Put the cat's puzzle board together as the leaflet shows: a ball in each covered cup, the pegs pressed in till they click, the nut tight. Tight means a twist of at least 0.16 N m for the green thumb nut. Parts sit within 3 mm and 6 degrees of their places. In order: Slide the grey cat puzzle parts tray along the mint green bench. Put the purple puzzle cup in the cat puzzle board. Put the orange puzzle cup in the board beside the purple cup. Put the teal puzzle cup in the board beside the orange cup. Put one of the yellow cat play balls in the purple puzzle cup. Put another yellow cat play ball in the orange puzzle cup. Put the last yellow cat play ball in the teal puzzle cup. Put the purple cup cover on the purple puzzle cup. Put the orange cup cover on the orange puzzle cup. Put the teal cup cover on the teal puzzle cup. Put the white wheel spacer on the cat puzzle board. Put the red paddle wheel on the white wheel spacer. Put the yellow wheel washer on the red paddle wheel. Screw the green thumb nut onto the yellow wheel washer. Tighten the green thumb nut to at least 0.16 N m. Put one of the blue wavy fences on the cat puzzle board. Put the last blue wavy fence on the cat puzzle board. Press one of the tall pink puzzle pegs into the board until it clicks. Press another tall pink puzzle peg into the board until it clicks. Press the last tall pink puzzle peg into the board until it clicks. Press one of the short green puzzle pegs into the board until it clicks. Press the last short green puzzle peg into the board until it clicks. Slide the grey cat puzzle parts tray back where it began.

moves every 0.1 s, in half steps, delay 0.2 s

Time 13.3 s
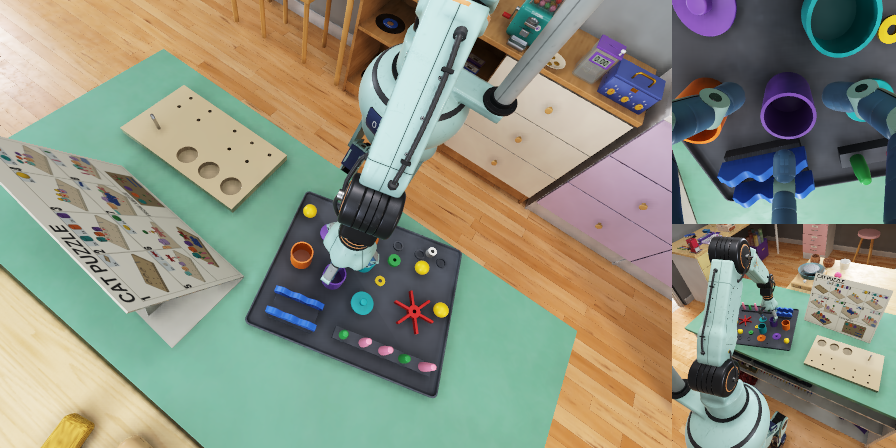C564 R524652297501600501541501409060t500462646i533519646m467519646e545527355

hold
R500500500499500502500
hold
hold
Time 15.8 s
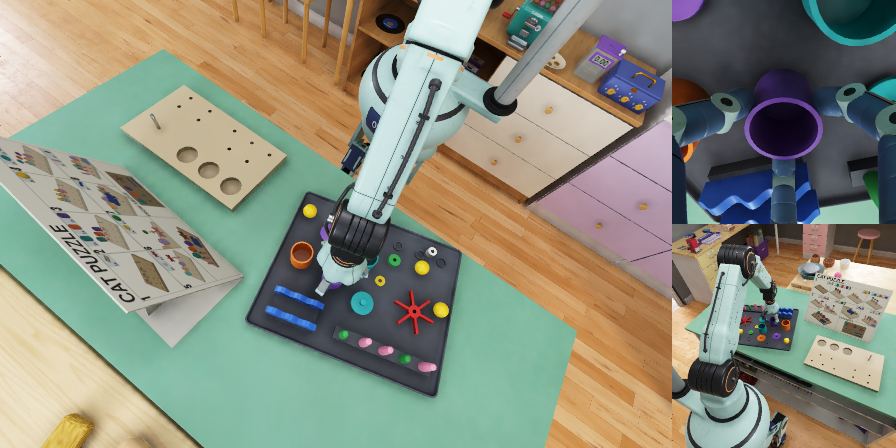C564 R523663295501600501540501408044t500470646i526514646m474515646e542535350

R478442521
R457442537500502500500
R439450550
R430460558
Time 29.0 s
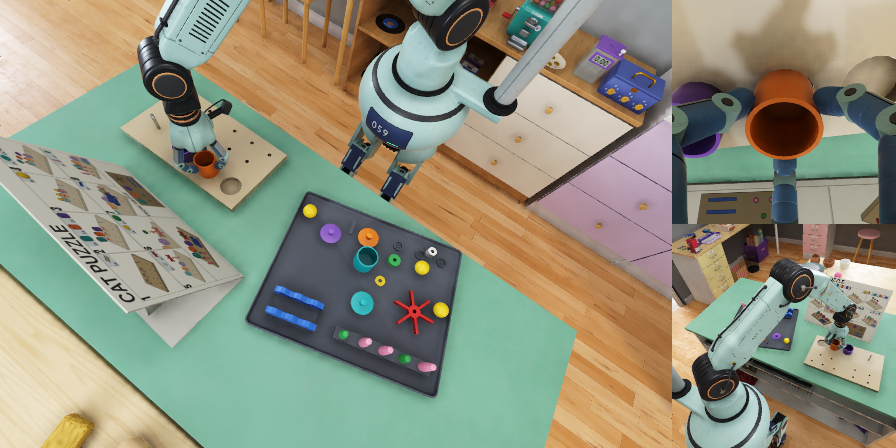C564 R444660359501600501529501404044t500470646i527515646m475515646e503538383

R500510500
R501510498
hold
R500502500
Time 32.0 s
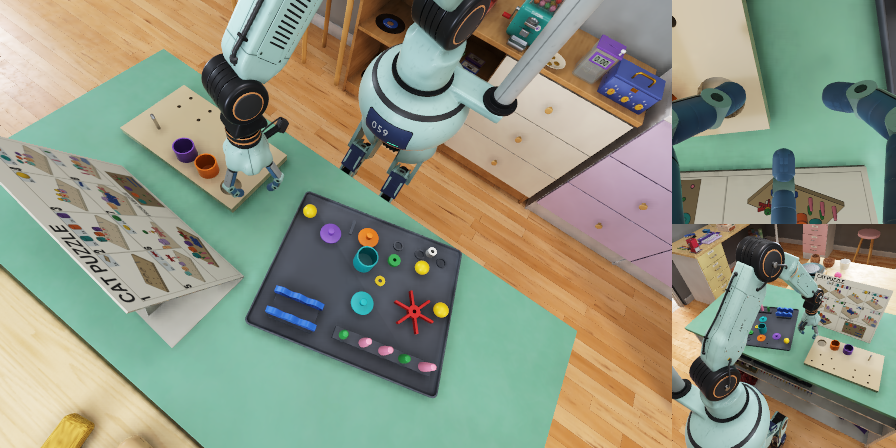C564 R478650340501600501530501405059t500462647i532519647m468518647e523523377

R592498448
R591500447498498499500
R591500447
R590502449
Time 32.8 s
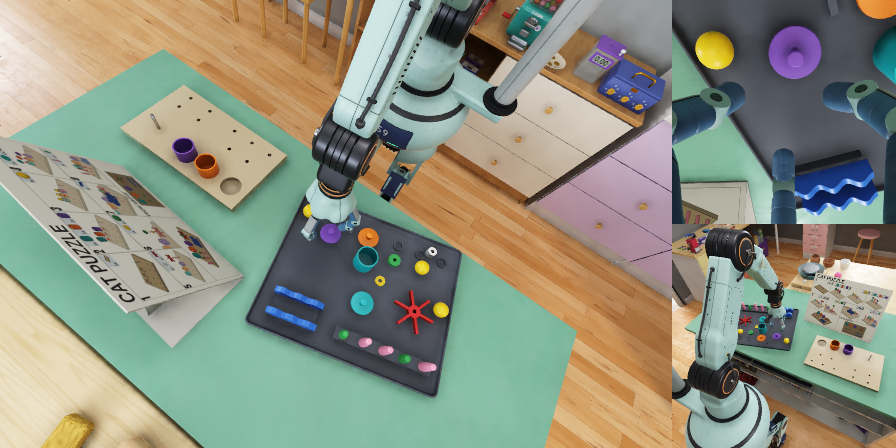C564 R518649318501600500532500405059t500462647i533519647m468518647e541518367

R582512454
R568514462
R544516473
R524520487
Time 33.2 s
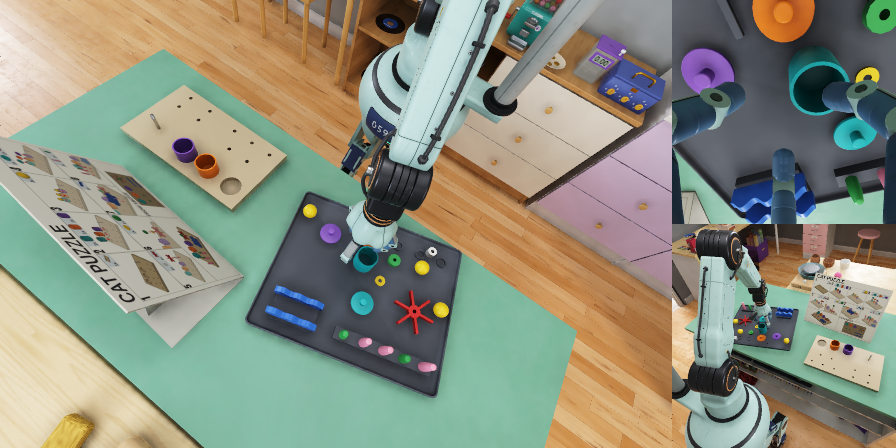C564 R537652308500600500533500406059t500462647i533519647m468518647e550520361

hold
R501504498
hold
hold
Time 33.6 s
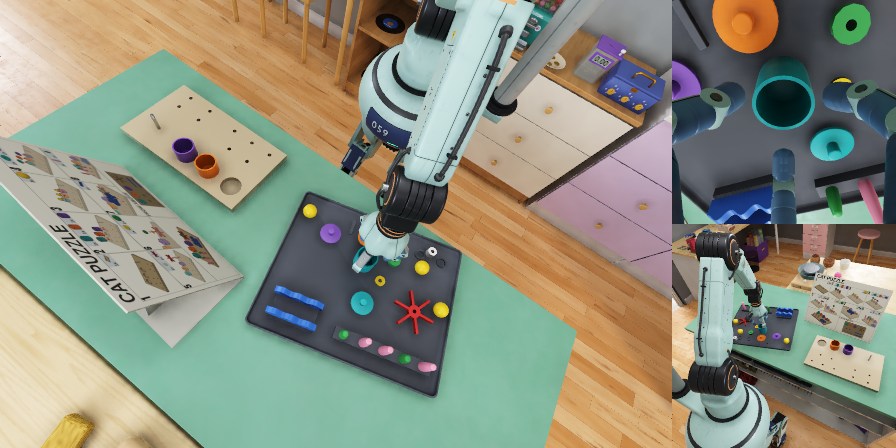C564 R542654305501600500533500406059t500462647i533519647m468518647e552522358

R500508500500498500500
R500518500
R500530500
R500534500502500501500t500501500i499499500m501500500
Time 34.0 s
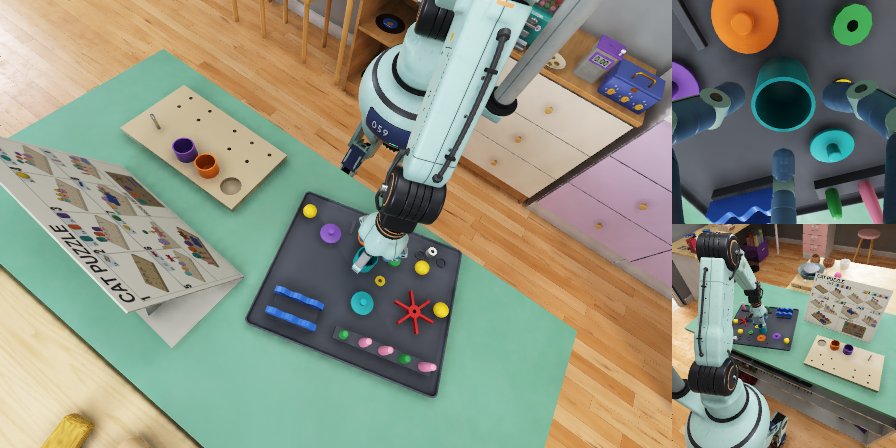C564 R542656305501600500534500406059t500462647i533519647m468518647e552522357

R500530500t500505499i494497499m506497499
R501520498t500501500i499499500m501500500
R500510500t500506499i493496498m507496498
Rt500500501i501500500m499500500
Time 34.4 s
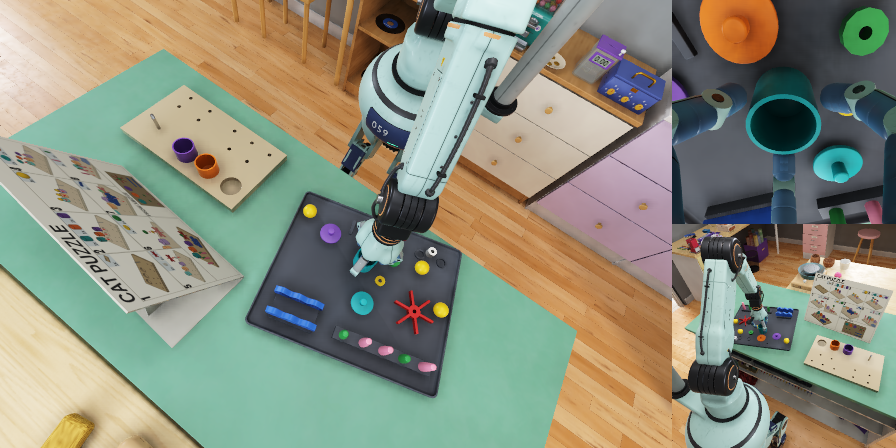C564 R542662305500600501534501406054t500465646i530518647m470517646e551527353

hold
Rt500504500i497498501m503498501
Rt500506500i497498501m503498501
Ri496498500m504498500
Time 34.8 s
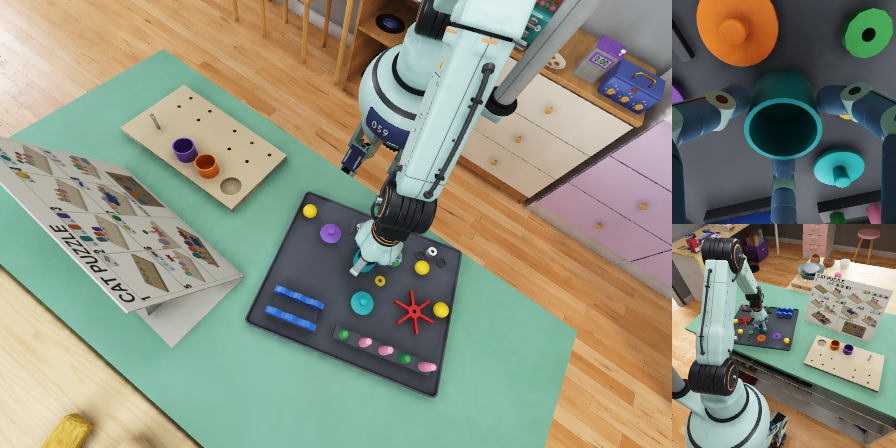C564 R542663305500600501534501406052t500465647i529517646m471517646e551527353

Rt500502499
Rt500507497i491495496m510495496
Rt500512495i485491493m516491493
Rt500514495i483490492m517490492
Ri484491493
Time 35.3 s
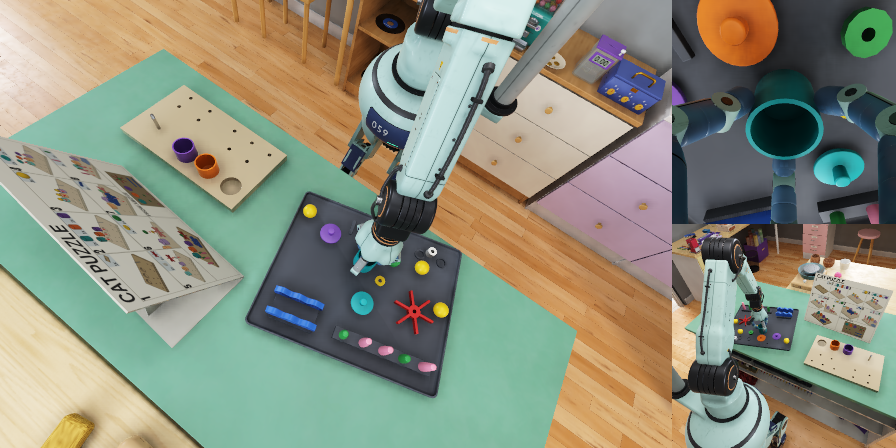C564 R542663305500600501534501406046t500469647i527516647m473516647e551527353

Ri484491494
Rm516490494
hold
R500498500
R497486501
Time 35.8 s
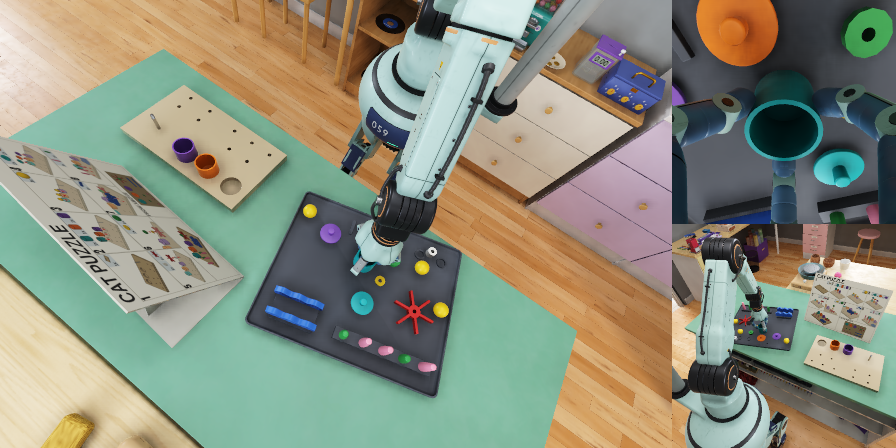C564 R542663305500600501534501406044t500470646i526515646m474515646e551527353

R492472505
R473462517
R450460528
R429466539500502500500
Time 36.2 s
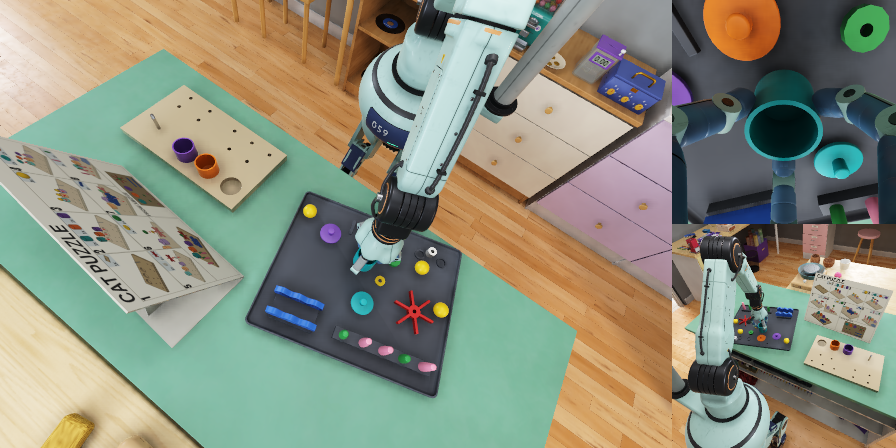C564 R541660306500600501534500406044t500470646i526515646m474515646e551525355

R418474546
R413480547
R413486547
R413488547
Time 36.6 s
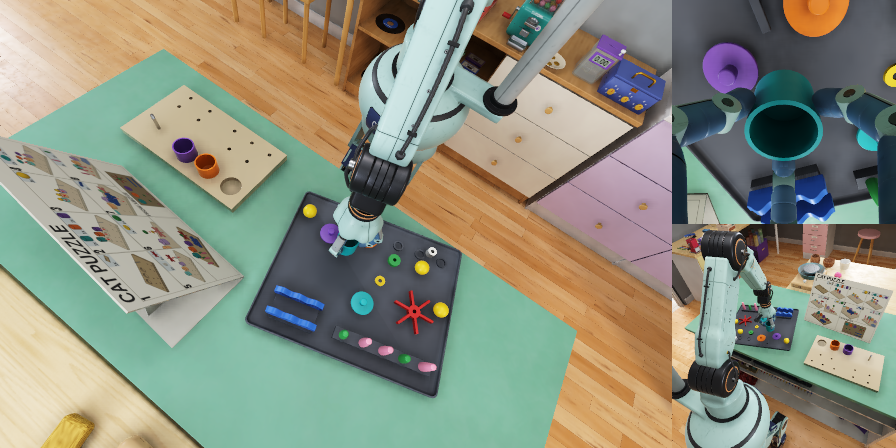C564 R527653313501600500533500406044t500470646i526515646m474515646e546520363

R412492549502502501500
R412494549
R412496549
R412498549
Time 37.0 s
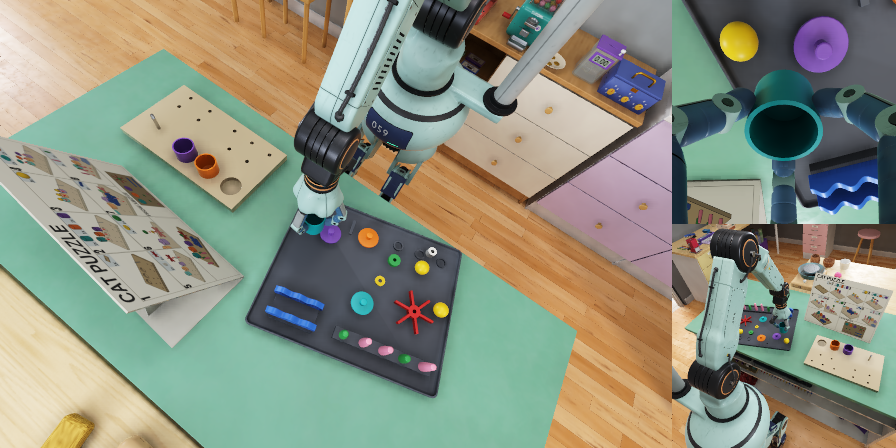C564 R507650323501600500532500405044t500470646i526515646m474515646e537519369

R413502547501502503500
R410504548
R412506549
R412508549
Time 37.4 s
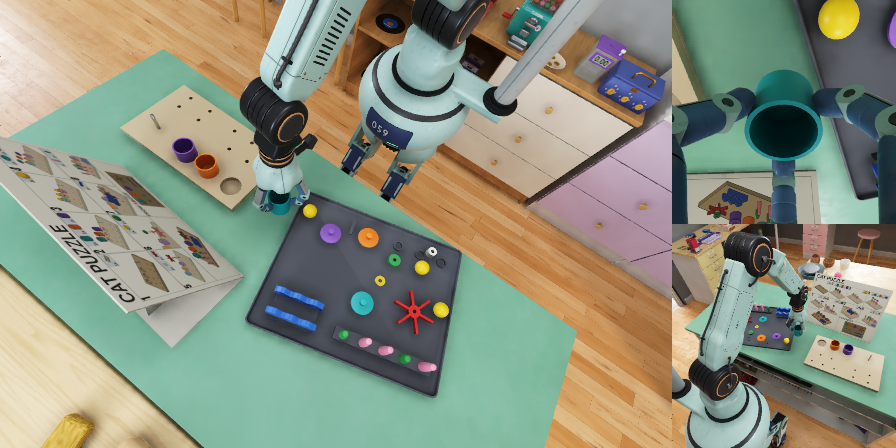C564 R490649333501600500532500405044t500470646i526515646m474515646e529520374

R415512547502502501500
R424518540
R439522535
R463524522
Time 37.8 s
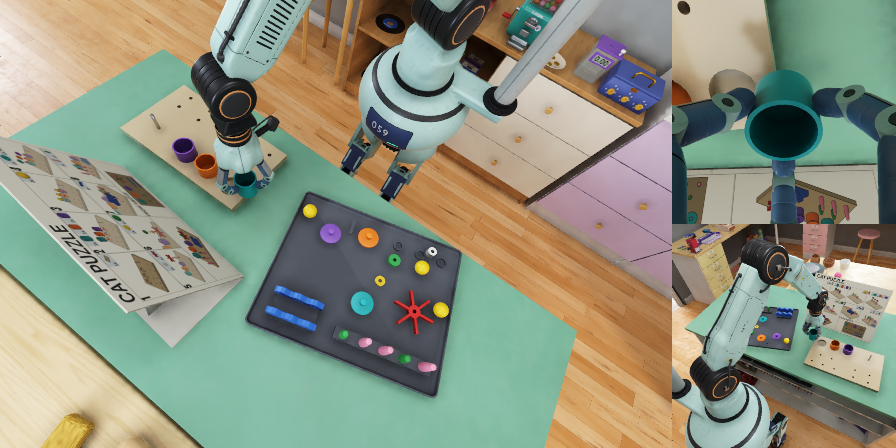C564 R469651344501600500531500405044t500470646i525515646m474515646e519525377

R483524508
R495516501
hold
hold
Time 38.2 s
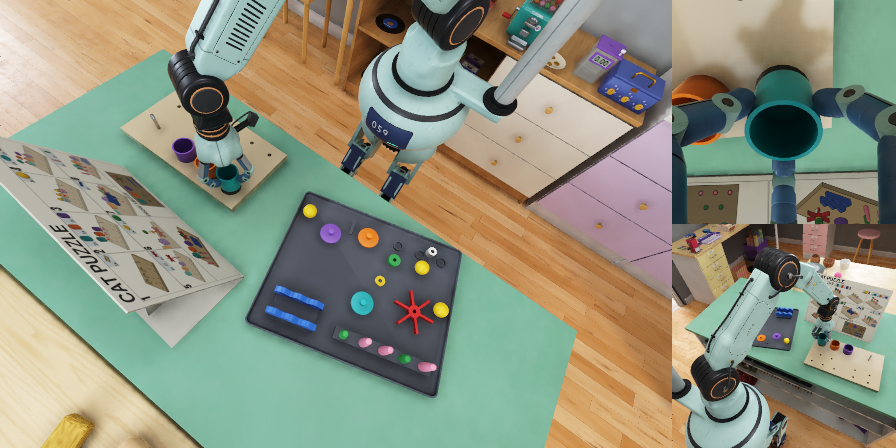C564 R459657349501600501531500405044t500470646i525515646m474515646e512531379

hold
R500502500
R500506500
R500510500
R501510498
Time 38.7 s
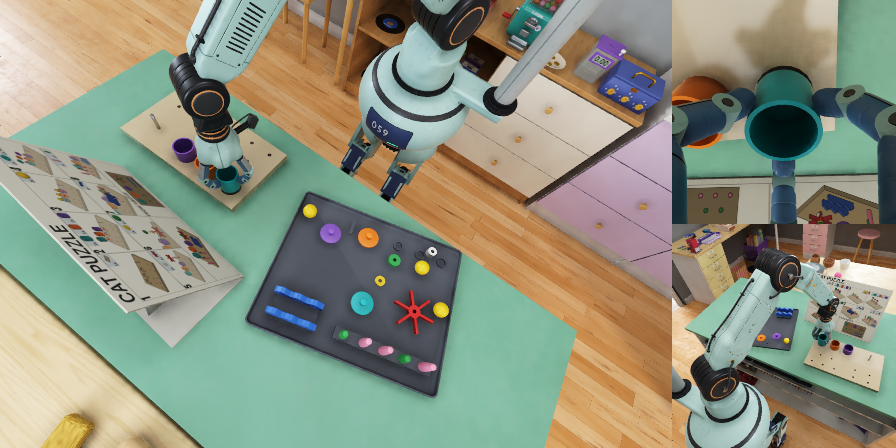C564 R459658349500600501531501405044t500470646i525515646m474515646e512531378

R501510498i485490494m517490493
R500510500
R500510500
R500510500
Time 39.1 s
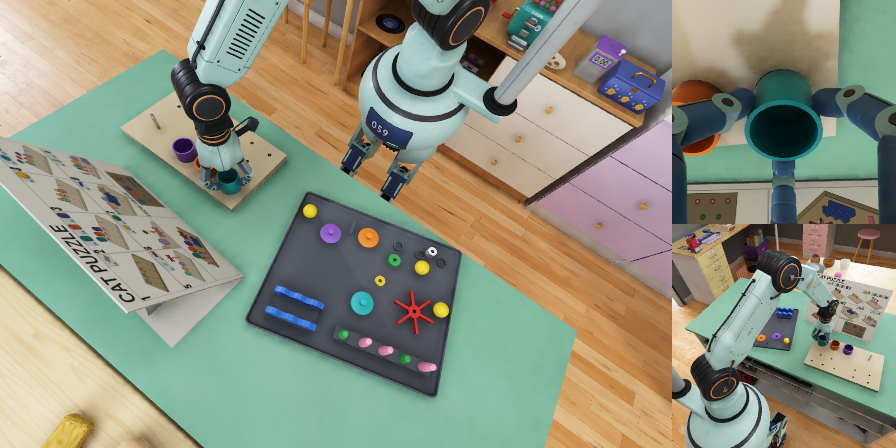C564 R459660349500600501531501405044t500470646i526515646m474515646e511532378

R500510500
R500510500
R500508500
hold
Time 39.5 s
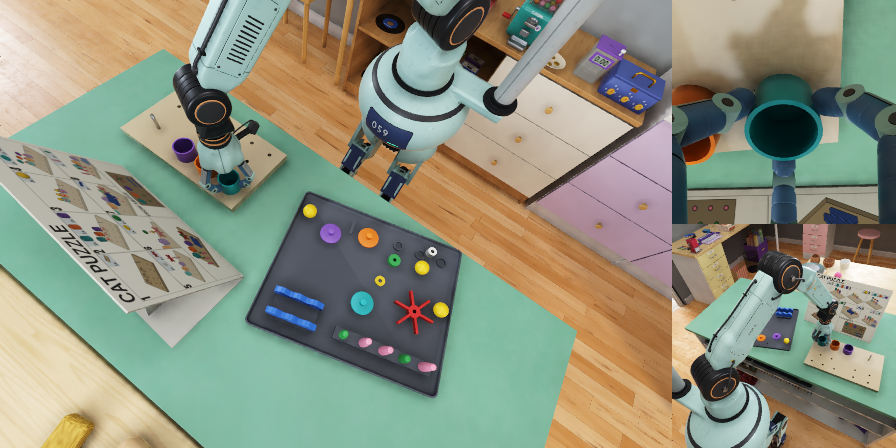C564 R459662349500600501531501405044t500470646i526515646m474515646e510534377

hold
Rt500507498i492495497m508495497
Rt500499500i499500500m501500500
Rt500498500i502501500m498501500
Rt500496500i503502500m497502500
Rt500493500i506504500m494504500
Rt500493500i506504500m494504500
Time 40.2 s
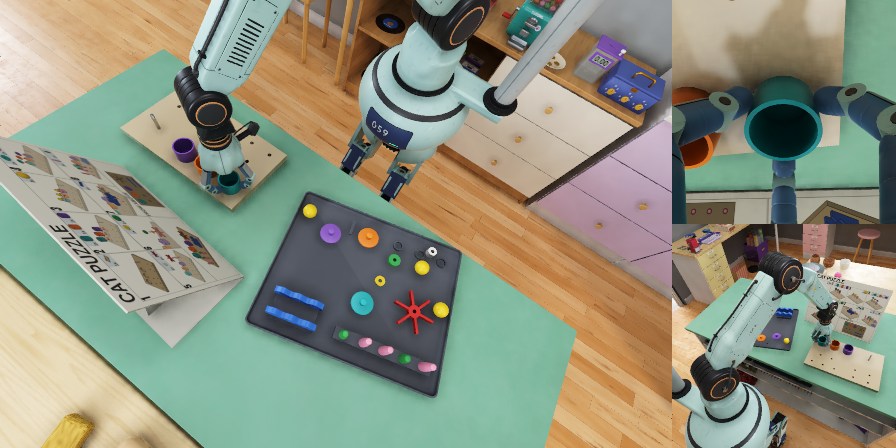C564 R459663349500600501531501405048t500468646i528516646m472516646e510534377

Rt500496500m496502500
Rm498501500
hold
hold
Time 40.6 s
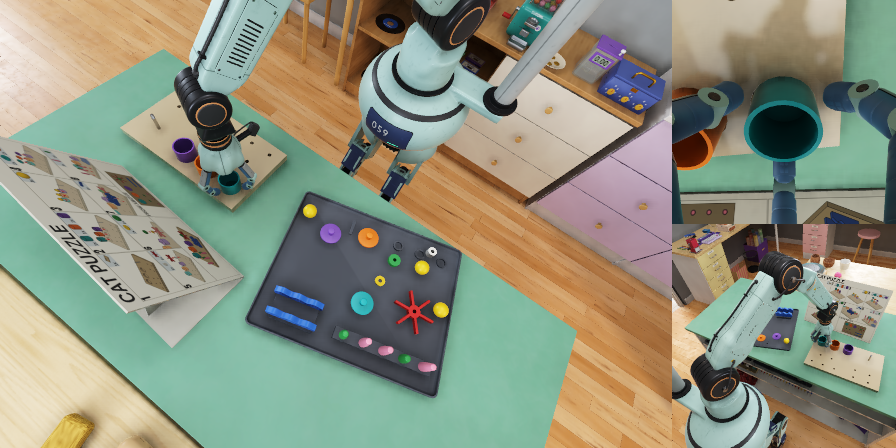C564 R459663349500600501531501405062t500461646i534519646m467519646e510534377

R500490500
R500476500
R504462500
R513456498t500506500i495497500m505497500
R532462489500502500500t500501500i499499500m501499500
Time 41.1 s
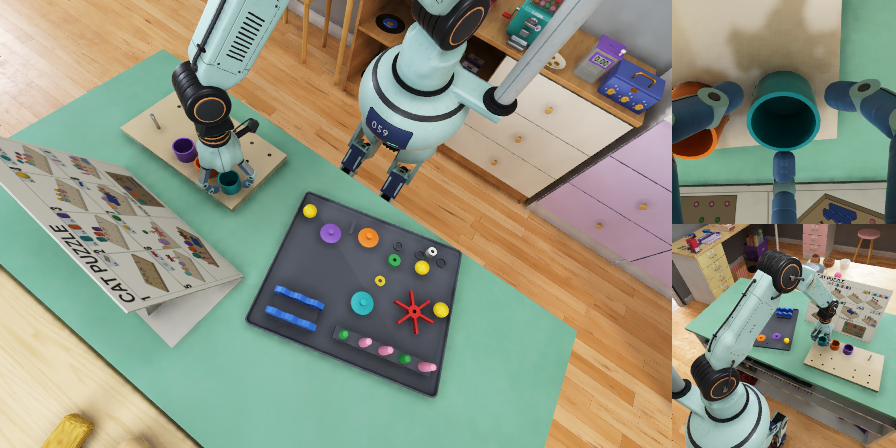C564 R459659349500600501531501405062t500461646i534520646m467519646e511533378

R555474482500504500500t500505499i493496499m507496499
R578486475500506500500t500505500i496498500m504498500
R591492474499508497500t500504500m504498500
R597496472499508497500t500504501i497498501m503498501
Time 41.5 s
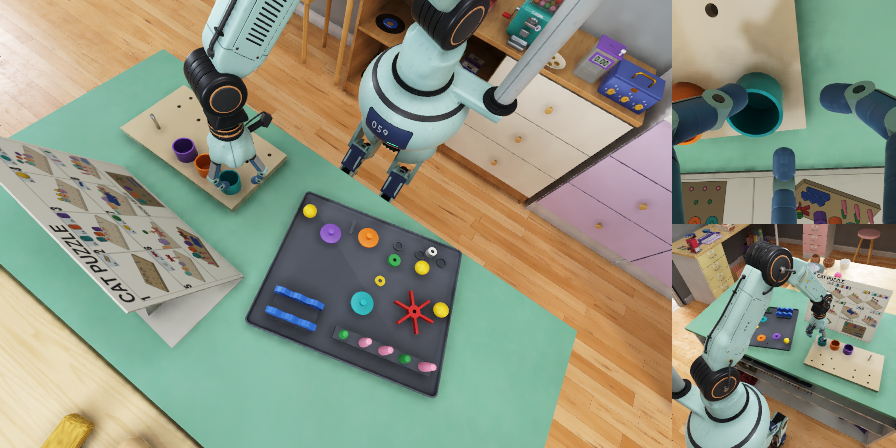C564 R468652346500600501529501404053t500465646i530517646m471517646e517526378

R598500470498508499500t500504500i497498500m503498500
R598504470498508499500t500501500i499500500m501499500
R595510471499506497500t500506498i493496497m508495497
R586516475499506497500t500501500i498499500m501499500
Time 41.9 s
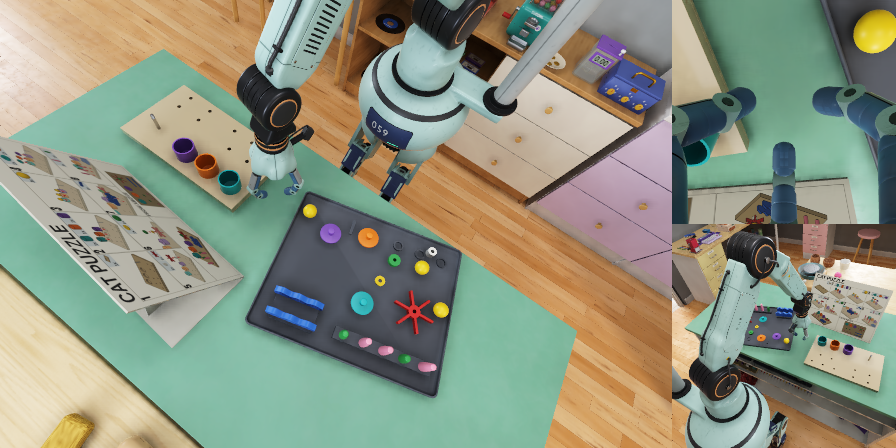C564 R490652340500600500523500403043t500471647i526515646m474515647e528519376

R568522481t500504499i495497499m505497499
R542524488t500508498i491494497m509495497
R520524494t500499501i502501501m498501501
R505514499501502498500i504502502
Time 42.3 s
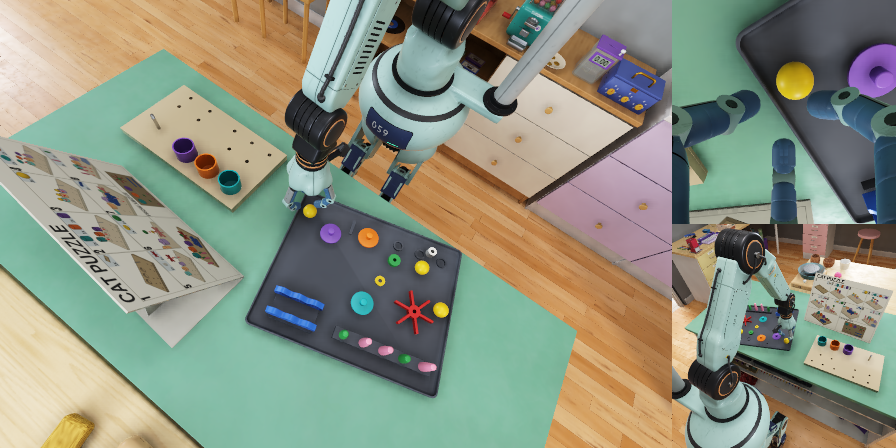C564 R506656336500600500519500402035t500474646i522513645m478512646e535518372

hold
R500500500
hold
R500498500t500497500i503502500m497502500
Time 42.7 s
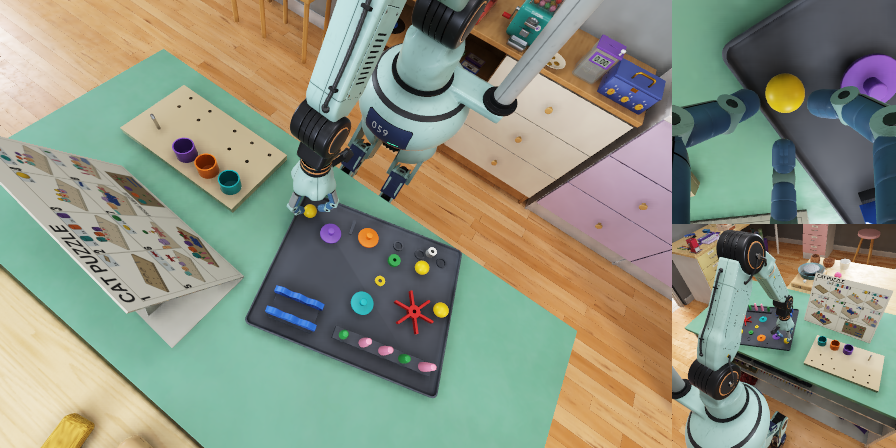C564 R508658335501600500518500402039t500472647i524514647m476513646e534519370

R500486500
R503478499i502501500
R504496500500502500500
R502518501
R500518500
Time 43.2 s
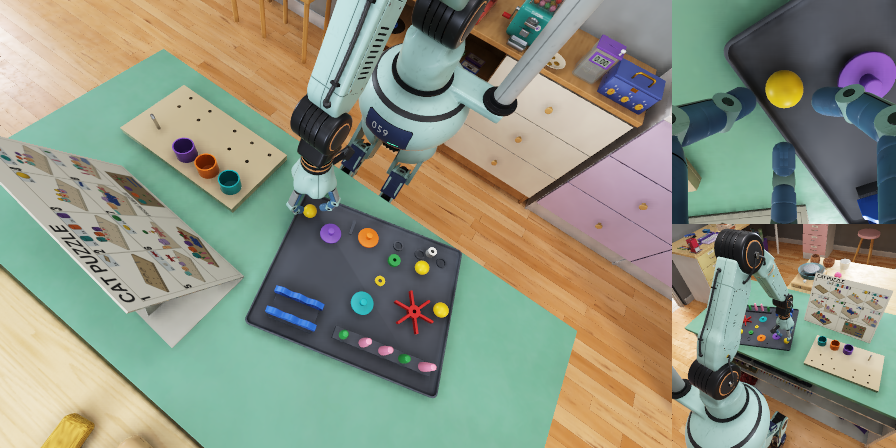C564 R508655335501600500518500402045t500470647i526515647m474515647e536518371

hold
hold
R500508500
R498520499
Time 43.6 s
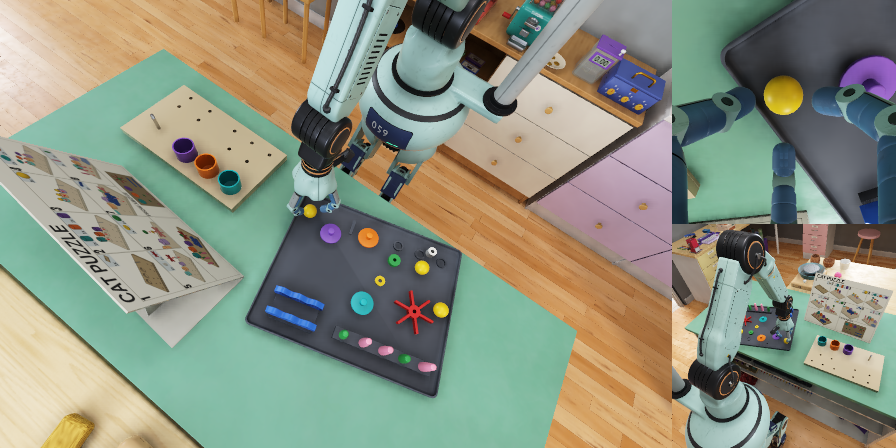C564 R508658335501600500517500402045t500470647i526515647m473515647e535519370

R498532499
R500538500t500504500i497498500m503498500
R500532500499500502500t500504499i495497499m504498499
R502520501t500503500i497499500m503498500
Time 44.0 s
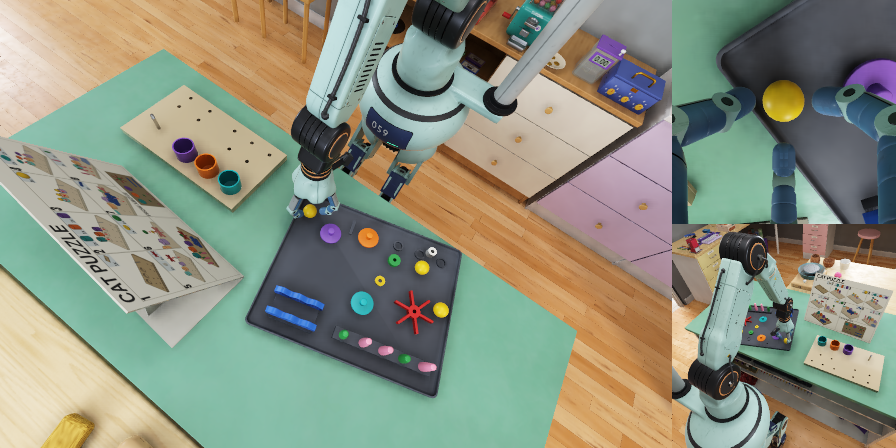C564 R508662335501600500517500402045t500470647i526515647m473515647e533522368

R502510501t500504499i495497499m505497499
R500504500t500500501i500501500m500500501
Rt500499500
Rt500504500i497498500m503498500
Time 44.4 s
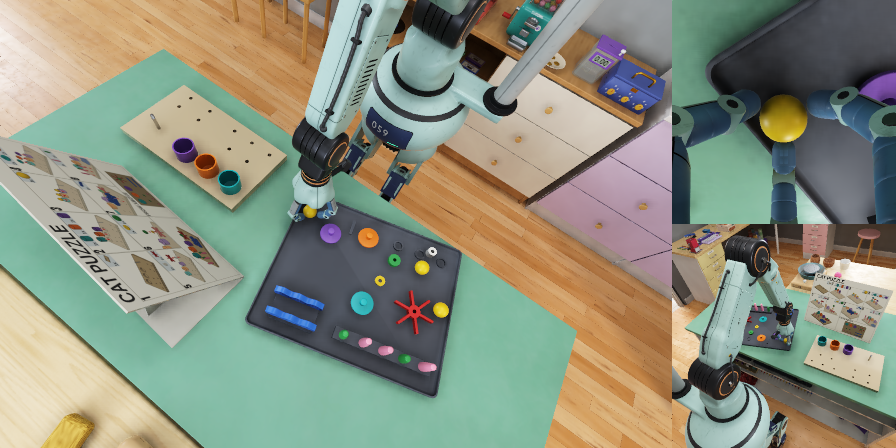C564 R508667335500600500517500402038t500473646i523513646m477513646e531525365

hold
Rt500505500m505497500
Rt500501500i499499500m501499500
Rt500504498i495497497m506497497
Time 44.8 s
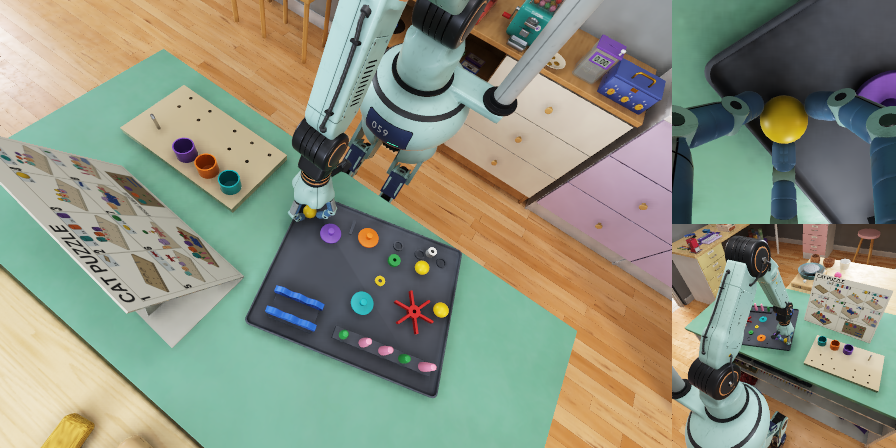C564 R508667335500600500517500402033t500475646i521513646m478512647e531525365

Rt500508496i490494495m510494494
Rt500510496i488493494m512493494
hold
hold
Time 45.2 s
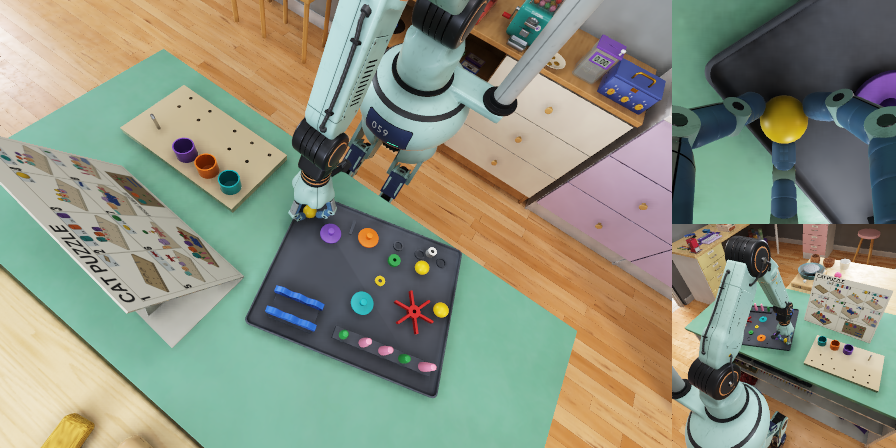C564 R508667335500600500517500402030t500477647i520512646m480511646e531525365

R499484502
R492468505
R473456514
R449452523
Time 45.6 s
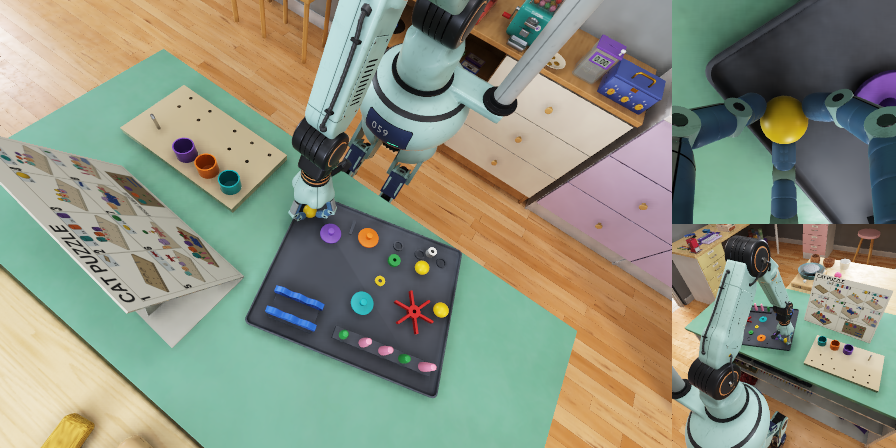C564 R508666335500600500517500402029t500478646i520511646m481511646e532524366

R429456532502502501500
R413464539
R410472541500502500500
R407478542500502500500
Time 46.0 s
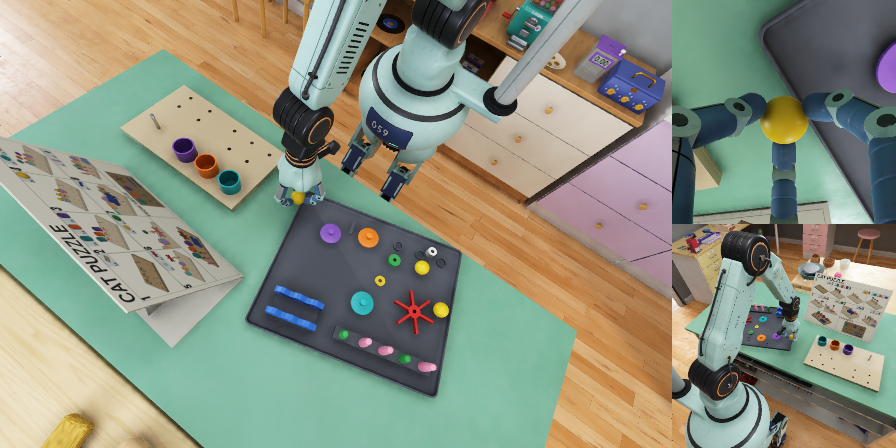C564 R500657339500600500517500401029t500478646i520511646m481511646e531519373

R404484542502502501500
R404488542502504501500
R406490543
R406492543
